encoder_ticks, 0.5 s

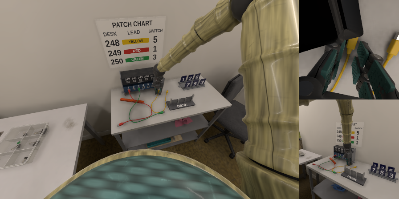R joints 128 2 28 100 -53 -34 69, 770 -6 23, 17 -3 -99, -16 -99 0, 23. Torso joints 562. Camera 130 8 610, 68 6 -73, 10 -100 0
3509,2071,2363,3185,1449,1657,2833,23,562

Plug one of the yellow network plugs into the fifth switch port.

3507,2069,2360,3185,1448,1664,2835,13,562
